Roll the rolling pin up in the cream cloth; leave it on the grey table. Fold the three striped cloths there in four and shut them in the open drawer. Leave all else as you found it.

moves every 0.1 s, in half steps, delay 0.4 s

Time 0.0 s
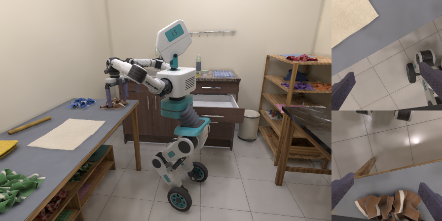C521 R425614658500600500450500413128e480557708 L416603566500600500550500587128e461544507

hold
B500500502
B501500506
B503500511
B504500517
B505500523
L501500498 B507500529
B508500534
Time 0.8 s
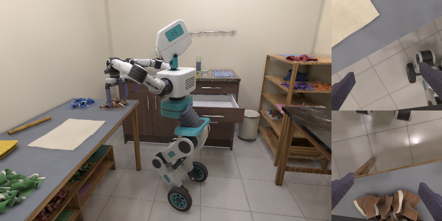C521 R424614657500600500451500413128e479557708 L416603565500600500548500587128e462544507

R498500499 B509500539
B510501544
B511501549
B512501554
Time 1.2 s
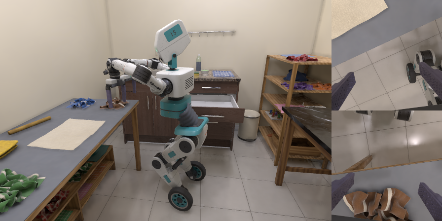C521 R419614650500600500458500409128e471557706 L418603558500600500542500591128e468544504

L501500498 B513501558
B514501562
B515501566
R501500498 B515501570
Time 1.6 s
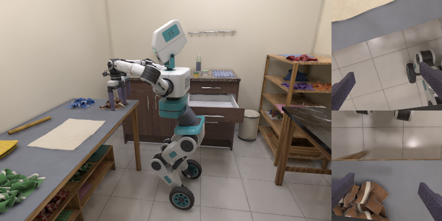C521 R412614638500600500469500405128e456557699 L422603547500600500531500595128e479545498

B516501573
B517501575
B518501578
B518501580
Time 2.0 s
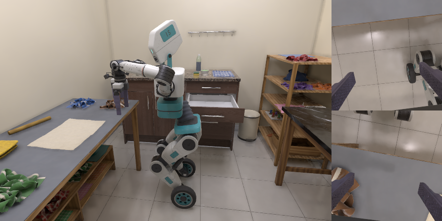C521 R405614619500600500488500401128e436557686 L432603531500600500512500599128e497545494

B518501582
B518501583
B519502584
B519502585
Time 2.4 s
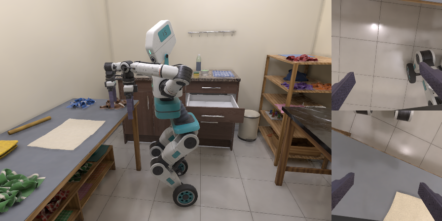C521 R401614590500600500514500401128e416557666 L450603513500600500486500599128e519545493

L501500498 B519502585
B519501585
B519501584
B519501583
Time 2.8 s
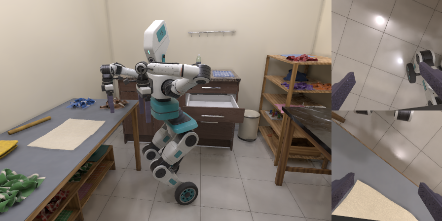C521 R404614562500600500539500408128e400557640 L471603499500600500461500592128e543545498

B518502582
B518502580
R501500498 B517501578
B517501576
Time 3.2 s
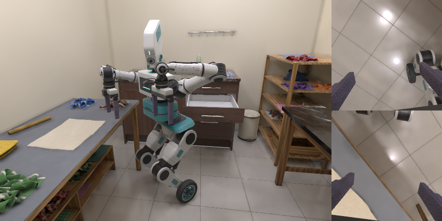C521 R413614539500600500559500419128e390557609 L493603493500600500441500581128e566545510

B516501573
B516501569
R499500502 B515501566
B514501562
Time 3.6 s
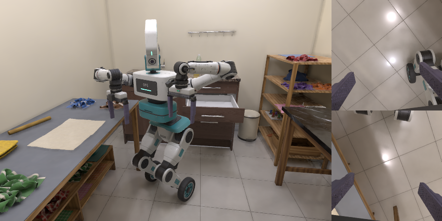C521 R431614514500600500578500438128e389557579 L520603491500600500422500562128e584545526

L500500500 B513501558
B512500553
B511500549
L497500500 B510500544
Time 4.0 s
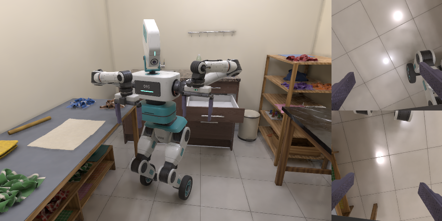C521 R448614499500600500590500456128e394557553 L540603495500600500410500544128e596545543

B509501539
B507501534
R498500499 B506500529
B505500523
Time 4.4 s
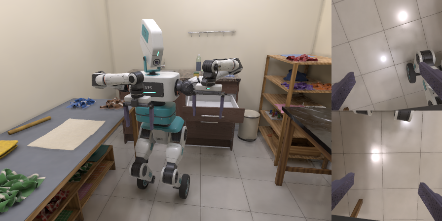C521 R463614490500600500596500471128e402557534 L555603501500600500404500529128e602545557

B504500517
R499500502 L500500497 B503500511
R499500502 B501500506
B504500501
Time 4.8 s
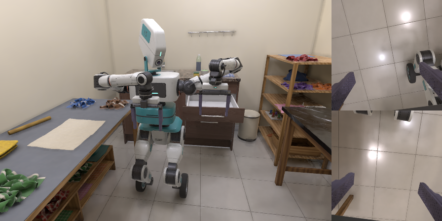C521 R473614486500600500598500479128e408557523 L563603505500600500402500521128e605545567

B514500499
B527500499
B540500500
B551500500
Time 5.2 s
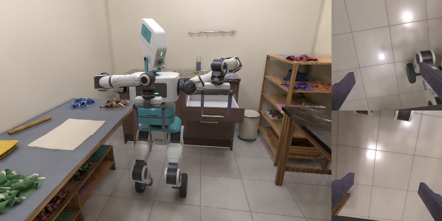C521 R476614485500600500599500483128e410557519 L566603507500600500401500517128e606544570

B558500499
B561500499
B561500499
B559500499
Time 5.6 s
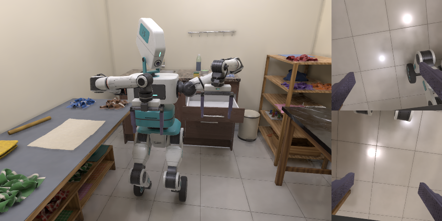C521 R474614472500600500599500483128e408557509 L563603494500600500401500517128e604544560

B553500499
B543500500
B531500500
B519500500
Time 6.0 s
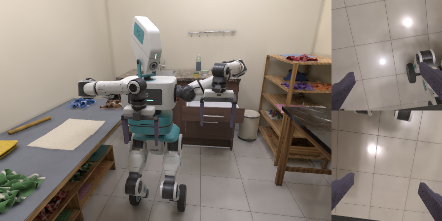C521 R469614445500600500598500483128e404557483 L558603467500600500402500517128e599544533

B508500497
L500500503 B507500486
B515499468
B524499453
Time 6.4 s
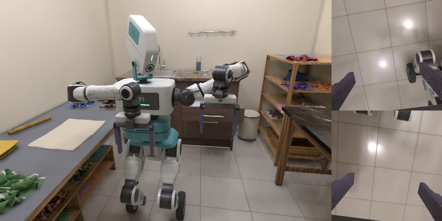C521 R466614429500600500598500483128e400557464 L555603451500600500402500517128e596544514

R495502496 L497502495 B528499446
R497500500 L498500499 B527499450
B520499463
B510499482
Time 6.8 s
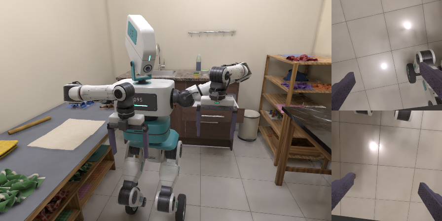C521 R460613425500600500598500478128e396557462 L550603443500600499402500522128e594545503

R504498501
L503498502
L502500501
hold
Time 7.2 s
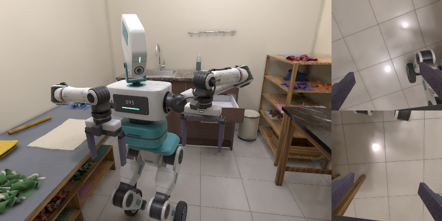C521 R439614416500600500593500464128e383557463 L531603420500600500407500536128e584544475

hold
R483500505500506500500
R465500508500512500500
R454500510500516500500
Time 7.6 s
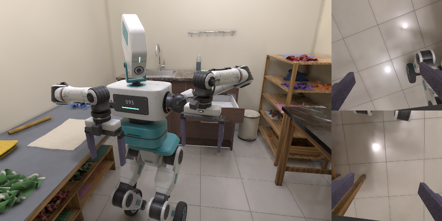C521 R440614416500600500593500464128e382557463 L532603420500600500407500536128e584544474

R449500513500518500500
R442500515500520500500
R436498516500522500500
R431498517502524501500
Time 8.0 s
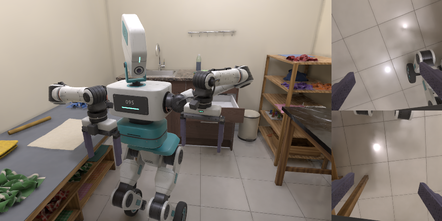C521 R436614417500600500591500460128e379557464 L532603420500600500407500536128e584545474

R425500517502526501500
R422500518501526498500
R418498520501528498500
R417498521502530501500
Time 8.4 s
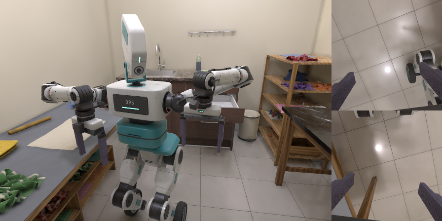C521 R422614421500600499583499444128e368558469 L532603420500600500407500536128e584545474

R414498521502530501500e452498548
R411500522502530501500
R410500523500532500500
R410500523500532500500
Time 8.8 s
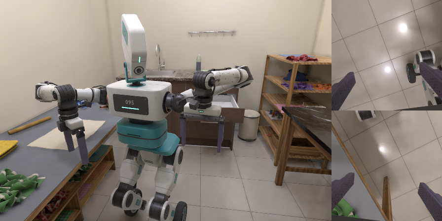C521 R407613424501600500571499430128e355559478 L532603420500600500407500536128e584545474

R410498523502532501500
R412500525500532503500
R413500526500532503500
R416500525500532500500
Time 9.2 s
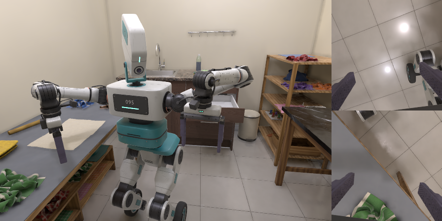C521 R385613429501600500550499414128e345559489 L532603420500600500407500536128e584544474

R417500524500532500500e479502549
R420500524502532501500
R425498524502530501500
R428500527502530501500
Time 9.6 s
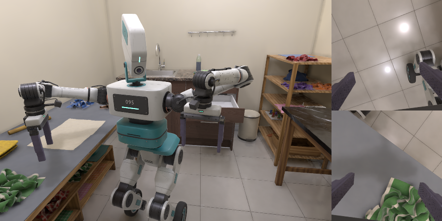C521 R366613435500600500528500404128e337562501 L532603420500600500407500536128e584544474

R430500531499530502496
R431500535499530502500
R431500539500532503492
R430500544502532501500
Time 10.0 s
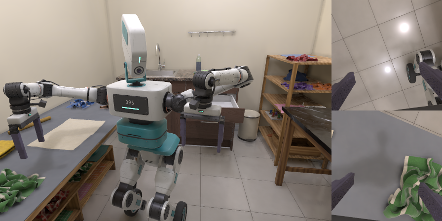C521 R349613440500600500504500400128e333563510 L532603420500600500407500536128e584545474

R432500548500532503494
R432500551500532503500
R433500556500532503494
R433502559500534503500
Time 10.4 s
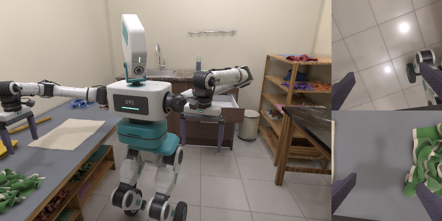C521 R333613448500600500480500402120e330565519 L532603420500600500407500536128e584545474

R434502560500534503494
R436500562500532503500e499506543
R438500563500532503493e503504548
R441502565499534504500e502510545
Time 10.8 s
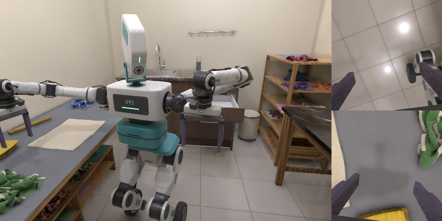C521 R318613460498600500457500410108e328568530 L532603420500600500407500536128e584545474

R442502567499534504494
R445502566500532503500
R448502566500530503495
R449502564500530503500
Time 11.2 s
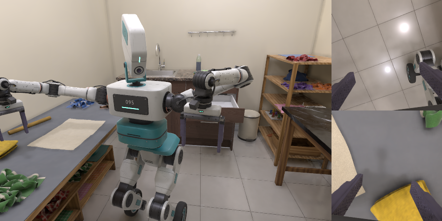C521 R304614474497600501435498424095e328570540 L532603420500600500407500536128e584544474

R453502562499530504496
R457502561499530504500
R460502560500530503497
R462502561499530502500
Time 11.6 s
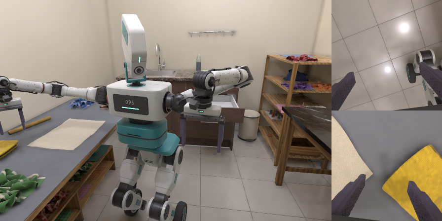C521 R294614487495600501421497439084e329574548 L532603420500600500407500536128e584545474

R464504561498530503496
R466506565499530504500
R467508568500530503497
R468510569499530502500
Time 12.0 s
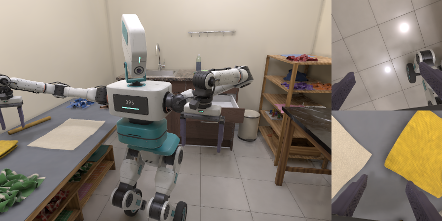C521 R284614500493600501409495459077e330577554 L532603420500600500407500536128e584545474

R469510572498530503497
R470512573498530503500
R473514573498530503497
R473514573499530504500
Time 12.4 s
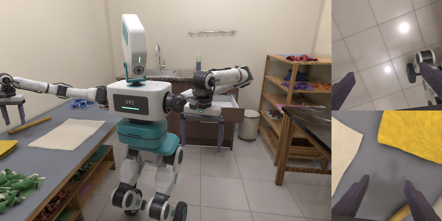C521 R275616516492600502402492484070e332579560 L532603420500600500407500536128e584545474

R474514571500530503497
R477512568499528502500e508512512
R478512567498526503500e506512512
R480514561498524503500e505512509
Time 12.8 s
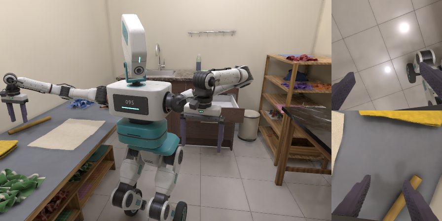C521 R270618530491600501401491504064e334582566 L532603420500600500407500536128e584545474

R483512558499522502496
R483510550499518502500
R485510544500516503500
R489508537500514503500
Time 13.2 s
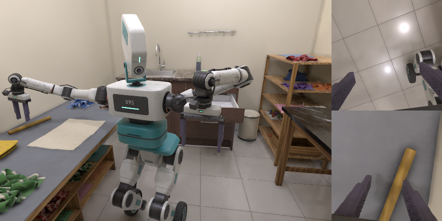C521 R264621547489599502405489528061e336585569 L532603420500600500407500536128e584545474

R490506528499512502500
R495502516
hold
R500500500
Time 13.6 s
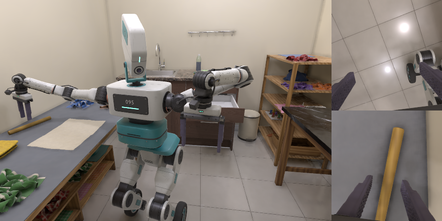C521 R261624558488599502410489541057e336586570 L532603420500600500407500536128e584544474

hold
hold
R500506500
R500514500501500498497
R500522500
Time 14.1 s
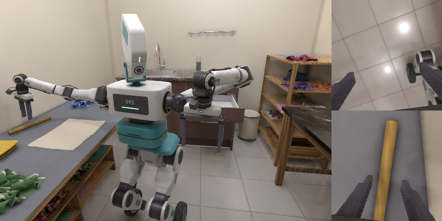C521 R260624561488599502411488545057e336586570 L532603420500600500407500536128e584544474

R500524500498500499500
R499528502498500499500
R499530502500500497500
R500530500
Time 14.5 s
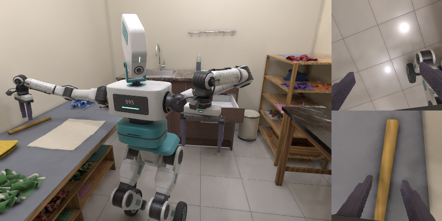C521 R260626561489599502411489545057e337586571 L532603420500600500407500536128e584544474

R500528500500500497497
R500528500
R499526502
R499520502498498499500
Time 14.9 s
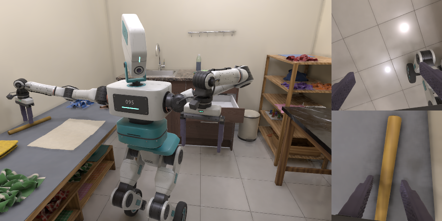C521 R260633561491600502411490545054e337587571 L532603420500600500407500536128e584544474

R500514500
hold
R500502500
hold
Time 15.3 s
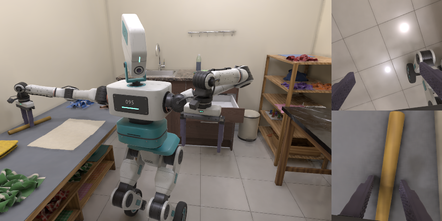C521 R259638561492600502411491545051e337587572 L532603420500600500407500536128e584544474

hold
R500500500500500500460
R500500500500500500460
R500500500500500500460
hold
R500500500500500500460
R500500500500500500473
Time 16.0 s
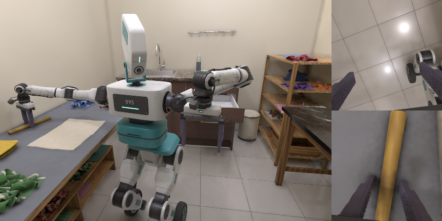C521 R259640561492600502411492544051e337587572 L532603420500600500407500536128e584544474

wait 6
R503494500
R503486500
R506478499e495502496
R505474497e497504495
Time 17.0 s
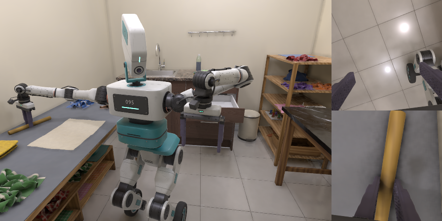C521 R259640561492600502411492544026e337587572 L532603420500600500407500536128e584544474

R505472497
R507472498
R510472497
R510474497
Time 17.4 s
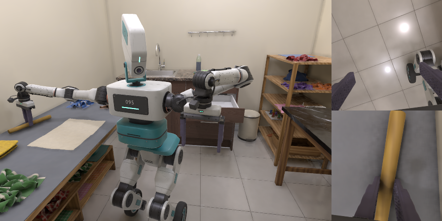C521 R260637561492600501411492544026e338588572 L532603420500600500407500536128e584544474

R511480499
R512484497
R517488495
R522492492501498498500
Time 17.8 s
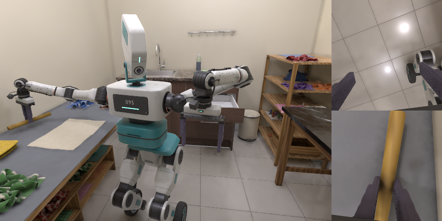C521 R262631560492600501411492544026e337587572 L532603420500600500407500536128e584545474

R531494489500496497500
R541494487500494497500e522504530
R548494484500492497500e523494536
R555494482500490497500e526490538
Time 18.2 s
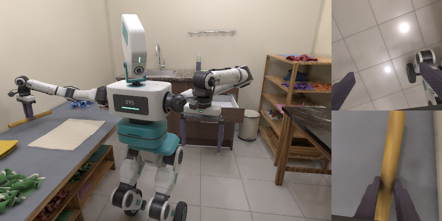C521 R265627560492600502411492544026e338588573 L532603420500600500407500536128e584545474

R560496482498490496500e529492538
R565496480499490494500e530488536
R567496479499488494500e530480536
R569494478499488494500e531476535
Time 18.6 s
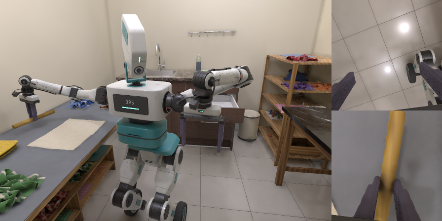C521 R274626557493600502408493539026e342589579 L532603420500600500407500536128e584544474

R567494479498488496500e532476530
R566496478498488496500e532470530
R563498478499488494500e530464526 Le502502501
R558498482499488494500e528468522
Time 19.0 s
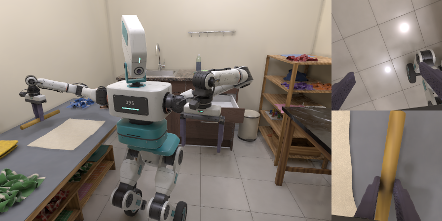C521 R288626552495600502405495531026e349586588 L532603420500600500407500536128e584545474

R552496483498490496500e528468520
R545498485500492497500e523466513
R536498487500494497500e517474508
R527496491500494497500e512484507
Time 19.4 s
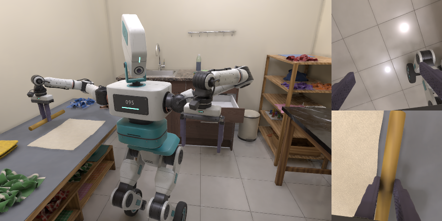C521 R301625548498600501403497524026e357580595 L532604420500600500407500536128e584545474

R515498497e508494506
Re503498502
hold
hold
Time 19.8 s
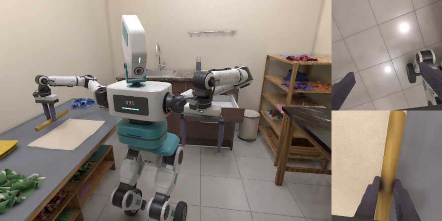C521 R312624545500600501401499517026e362573598 L532603420500600500407500536128e584545474

hold
hold
R512500497
R525502494e515484507
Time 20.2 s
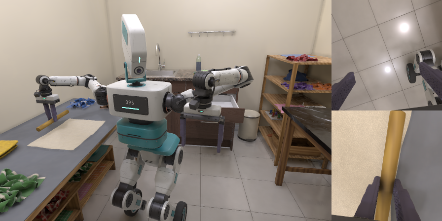C521 R313624545500600501401500516026e362572598 L532603420500600500407500536128e584545474

R535500494e524476511
R543500494e524482511
R547502492
R549504493498500499500
R546502493
